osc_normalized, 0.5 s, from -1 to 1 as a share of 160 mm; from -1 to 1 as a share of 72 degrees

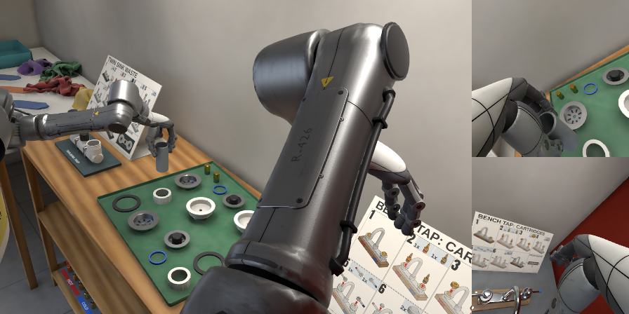R 667 -140 489, 0 0 -100, 100 0 0, 104, tips 9 -10 133, 25 112 135, 7 113 135, -11 113 131. L 394 604 169, 1 0 -100, -76 -65 0, 33, tips 14 -26 134, 25 -75 135, 6 -75 135, -12 -46 60. Base. Camera 432 -558 843, 14 85 -51, 99 -14 5

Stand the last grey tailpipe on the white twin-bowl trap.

[0.000, 0.000, 0.000, 0.000, 0.000, 0.000, -1.00, 0.000, 0.000, 0.000, 0.000, 0.000, 0.000, 0.000, 0.000, 0.000, 0.000, 0.000, 0.000, -0.520, 0.519, 0.076, 0.000, -0.002, 0.104, 0.65, 0.000, 0.000, 0.000, 0.000, 0.000, 0.000, 0.000, 0.000, 0.000, 0.000, 0.000, 0.000, 0.000, 0.000, 0.000]
